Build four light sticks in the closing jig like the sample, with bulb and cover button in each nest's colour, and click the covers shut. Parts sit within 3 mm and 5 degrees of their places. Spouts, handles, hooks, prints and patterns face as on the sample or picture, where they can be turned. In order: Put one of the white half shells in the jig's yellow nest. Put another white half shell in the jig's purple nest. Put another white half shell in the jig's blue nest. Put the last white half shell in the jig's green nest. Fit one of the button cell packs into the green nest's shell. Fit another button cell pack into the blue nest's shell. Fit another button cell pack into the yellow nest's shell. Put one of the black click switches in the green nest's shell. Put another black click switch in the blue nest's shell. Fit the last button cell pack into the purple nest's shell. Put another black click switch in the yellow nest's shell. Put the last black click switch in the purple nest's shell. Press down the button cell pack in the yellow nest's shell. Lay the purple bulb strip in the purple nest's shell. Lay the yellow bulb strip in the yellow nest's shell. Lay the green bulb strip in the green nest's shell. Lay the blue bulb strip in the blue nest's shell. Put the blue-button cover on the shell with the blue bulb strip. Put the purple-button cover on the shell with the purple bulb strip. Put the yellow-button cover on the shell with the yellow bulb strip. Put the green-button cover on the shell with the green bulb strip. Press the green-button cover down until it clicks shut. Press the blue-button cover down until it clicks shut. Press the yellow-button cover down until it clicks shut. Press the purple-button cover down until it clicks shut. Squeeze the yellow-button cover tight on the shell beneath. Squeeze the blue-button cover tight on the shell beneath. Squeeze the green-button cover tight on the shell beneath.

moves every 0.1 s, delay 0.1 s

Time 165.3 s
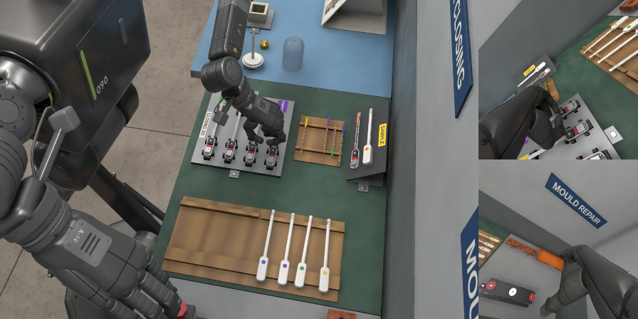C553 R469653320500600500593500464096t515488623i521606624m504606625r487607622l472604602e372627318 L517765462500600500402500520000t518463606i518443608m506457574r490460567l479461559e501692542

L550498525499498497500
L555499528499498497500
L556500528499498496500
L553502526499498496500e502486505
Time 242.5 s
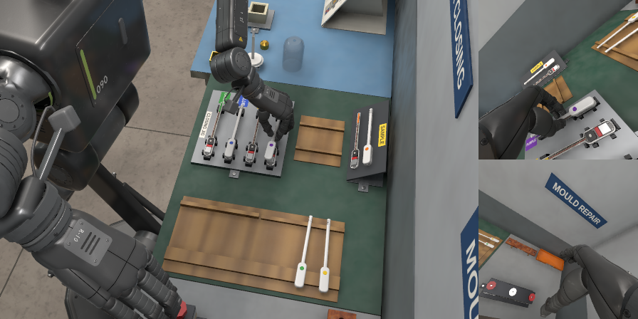C553 R469653320500600500593500464096t515488623i521606624m504606625r487607622l472604602e372627318 L524766471504600498402504519004t514464625i524446626m506445626r490458558l478459553e496686549

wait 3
L502500499
L502500498
hold
hold
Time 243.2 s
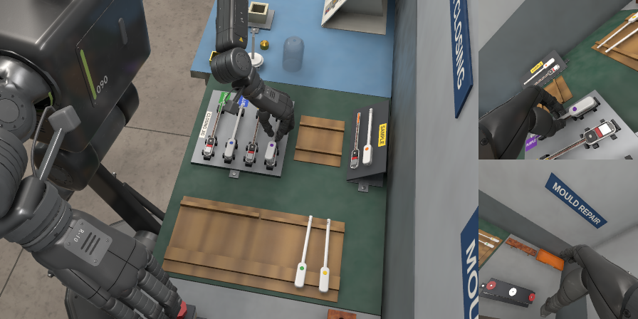C553 R469653320500600500593500464096t515488623i521606624m504606625r487607622l472604602e372627318 L524766471504600498402504519004t514464625i524446626m506445626r490458558l478459553e496686549

hold
L501501500500499500500
L501503500500498499500
L501505500500497498500
L501506499500496498500
L501506500
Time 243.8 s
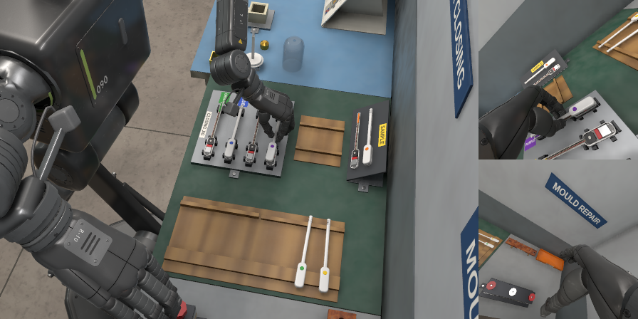C553 R469653320500600500593500464096t515488623i521606624m504606625r487607622l472604602e372627318 L525767471505600498402506517004t514464625i524446626m506445626r490458558l478459553e496687548

L501505500t500493498i499503499m500504498
Lt500498499i500501499m500501499
L500502500t500501500i500499500m500499500
Lt500501500i500499500m500498500
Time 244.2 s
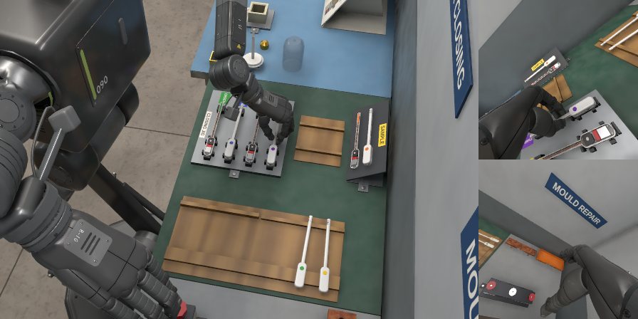C553 R469653320500600500593500464096t515488623i521606624m504606625r487607622l472604602e372627318 L525769471507600498401507514004t514465625i524446626m506445626r490458558l478459553e496689547

Lt500501500i500498500m500498500
Lt500502500i500497500m500497500
Lt501505500i500493500m500495500r500500501l500500501
Lt501502500r500502503l500500502
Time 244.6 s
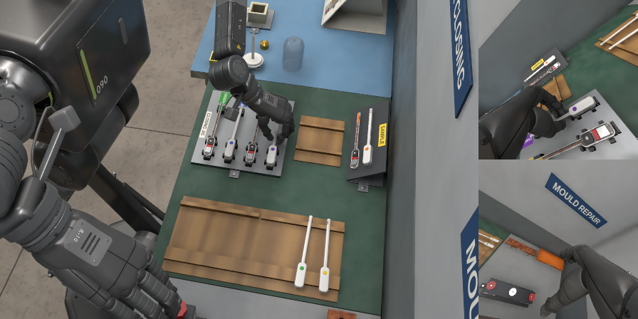C553 R469653320500600500593500464096t515488623i521606624m504606625r487607622l472604602e372627318 L525770471506600498401507514008t513466625i524444626m506443626r490458558l478459553e496690547

Lt501500499i500497499r501503504l500500503
Lr501502504l501502504
L501498500m500500499r500500502
L501497500r500500502l501501503
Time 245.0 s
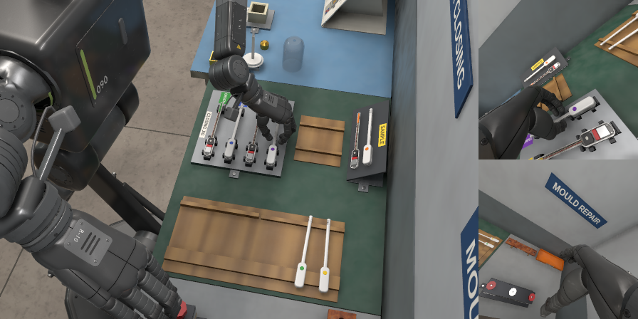C553 R469653320500600500593500464096t515488623i521606624m504606625r487607622l472604602e372627318 L525770471506600498401507514014t514468624i524439625m506438626r490461562l478460556e496690547

L502492498t500499500r500500502
L502486496r500500502l500500502
L505483486t501500500
L509484473r500499501e515509483
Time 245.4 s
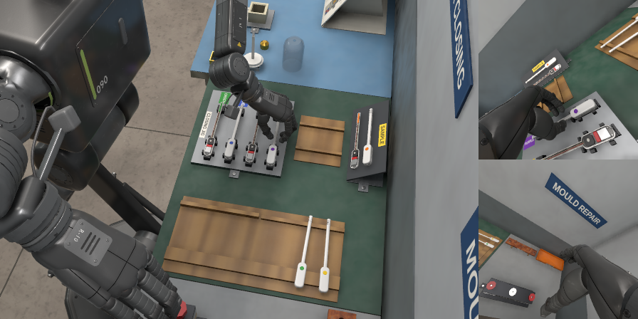C553 R469653320500600500593500464096t515488623i521606624m504606625r487607622l472604602e372627318 L525766470507600498401507514014t515467624i524439625m506439625r490461565l479461559e496689548

L513488457t500501500r500499501
L517493447501501501500
L519497441
L520498439e522524445
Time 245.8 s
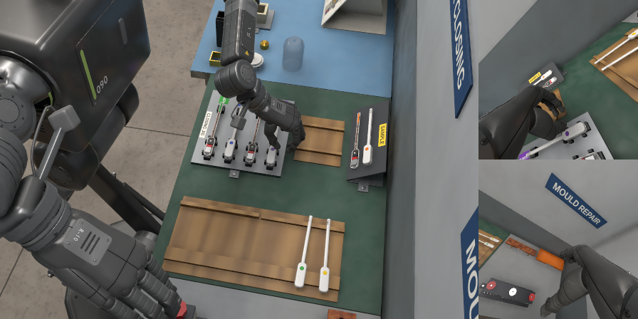C553 R469653320500600500593500464096t515488623i521606624m504606625r487607622l472604602e372627318 L528762458506600498401507515014t515468624i524439625m506439625r490460566l479461560e503695537

L519499439e520520443
L519499439e518516442
L518500440e514513442
L519500439e511508441
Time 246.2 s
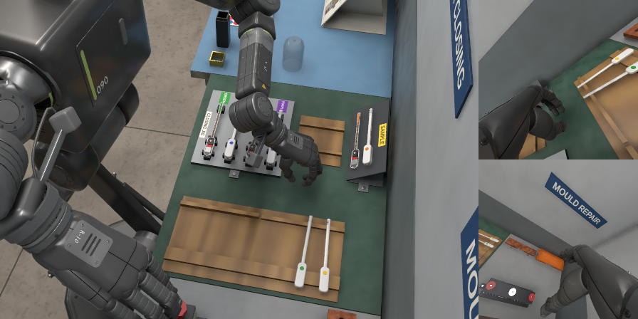C553 R469653320500600500593500464096t515488623i521606624m504606625r487607622l472604602e372627318 L537761431505600499401505515014t515468624i524439625m506439625r490460566l479461560e511704514

L519502441500501501500
L518505444
L515509451
L512511458
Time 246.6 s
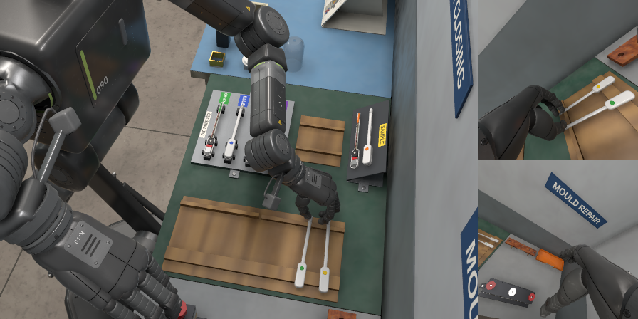C553 R469654319500600500593500464096t515488623i521606624m504606625r487607622l472604602e372627318 L544762406504600500401504516014t515468624i524439625m506439625r490460566l479461560e515707490

L510511468
L508509478
L505507487
L503504494
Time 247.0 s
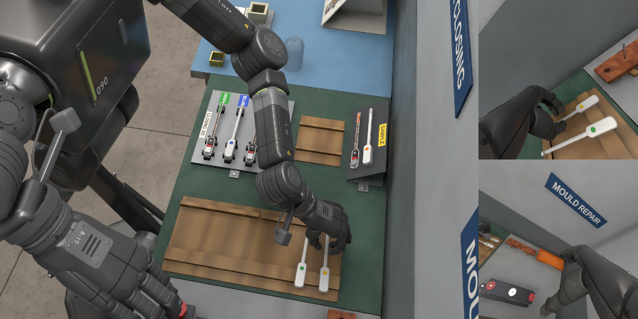C553 R469654319500600500593500464096t515488623i521606624m504606625r487607622l472604602e372627318 L548767392504600500401504516014t515468624i524439625m506439625r490460566l479461560e513707475

L501501498
hold
hold
L500500501
hold
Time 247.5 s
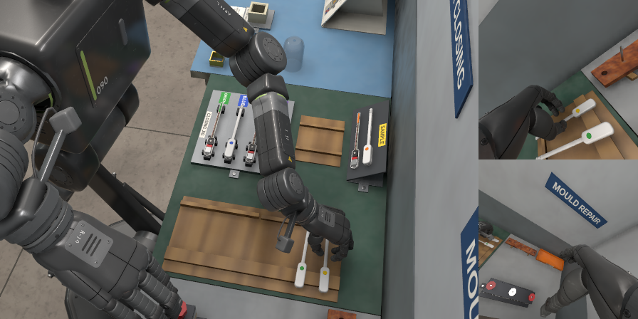C553 R469654320500600500593500464096t515488623i521606624m504606625r487607622l472604602e372627318 L549768390504600499401505516014t515468624i524439625m506439625r490460566l479461560e512707473

L500503501e502498499
L500506501
L501510502
L501510501
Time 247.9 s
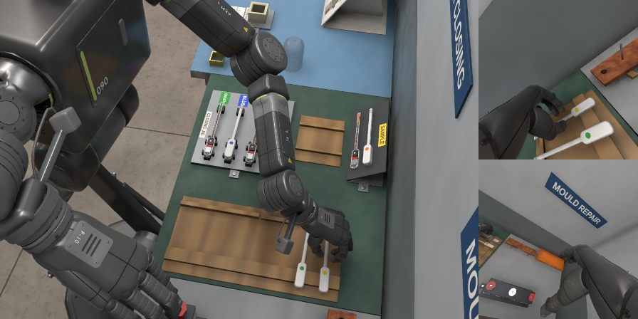C553 R469654320500600500593500464096t515488623i521606624m504606625r487607622l472604602e372627318 L549770390505600499401505516014t515468624i524439625m506439625r490460566l479461560e513707473

L500509501
L500506501500501500500
L500504501
hold
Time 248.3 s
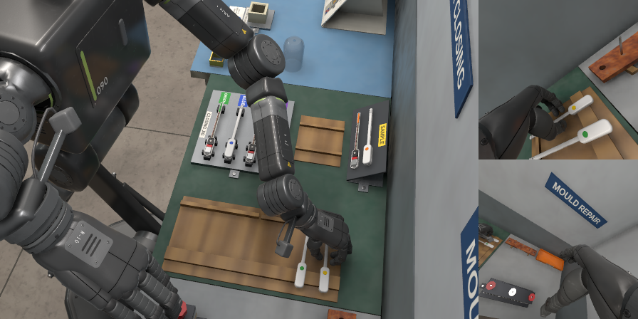C553 R469653320500600500593500464096t515488623i521606624m504606625r487607622l472604602e372627318 L549773390504600499402504517014t515468624i524439625m506439625r490460566l479461560e511708472

hold
Lt500498500i500502500m500502500
Lt500496500i500504500m500504500
Li500504500
Lt501496500i500504500m500504500
